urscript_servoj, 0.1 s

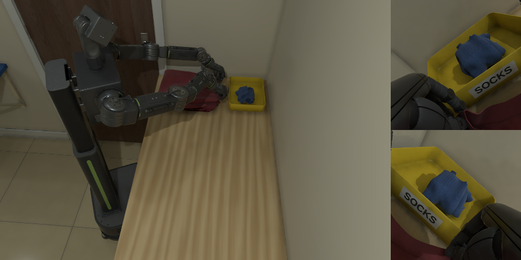R joints 72 -10 -93 36 39 -60 84, 672 59 66, 7 7 -99, 95 -31 5, 0, tips 9 45 99, 15 41 103, 2 47 106, -10 39 103, -23 42 92. L joints 64 22 -63 41 74 -41 -10, 721 193 66, 5 -12 -99, -94 34 -8, 0, tips 14 -40 102, 23 -46 105, 3 -45 104, -11 -41 102, -23 -42 92. Torso joints 747. Base. Camera 86 -1098 1265, 23 61 -76, 94 -34 1
servoj([1.2561, -0.1782, -1.6220, 0.6335, 0.6805, -1.0490, 1.4671]) # right
rq_move(255) # right
set_thumb([0.009, 0.045, 0.099]) # right
set_index([0.015, 0.041, 0.103]) # right
set_middle([0.002, 0.047, 0.106]) # right
set_ring([-0.010, 0.039, 0.103]) # right
set_little([-0.023, 0.042, 0.092]) # right
servoj([1.1115, 0.3922, -1.0960, 0.7101, 1.2968, -0.7118, -0.1739]) # left
rq_move(255) # left
set_thumb([0.014, -0.040, 0.102]) # left
set_index([0.023, -0.046, 0.105]) # left
set_middle([0.003, -0.045, 0.104]) # left
set_ring([-0.011, -0.041, 0.102]) # left
set_little([-0.023, -0.042, 0.092]) # left
set_torso([0.747])
set_base([0.000, 0.000, 0.0000])

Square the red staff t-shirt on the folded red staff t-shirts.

servoj([1.2349, -0.2014, -1.6259, 0.5718, 0.6704, -1.0060, 1.4535]) # right
set_thumb([0.015, 0.058, 0.092]) # right
set_index([0.016, 0.032, 0.099]) # right
set_middle([0.004, 0.038, 0.101]) # right
set_ring([-0.010, 0.040, 0.103]) # right
servoj([1.1007, 0.3710, -1.0908, 0.6702, 1.3001, -0.6874, -0.2000]) # left
set_thumb([0.016, -0.059, 0.092]) # left
set_index([0.017, -0.032, 0.099]) # left
set_middle([0.004, -0.041, 0.102]) # left
set_base([0.000, 0.000, -0.0001])
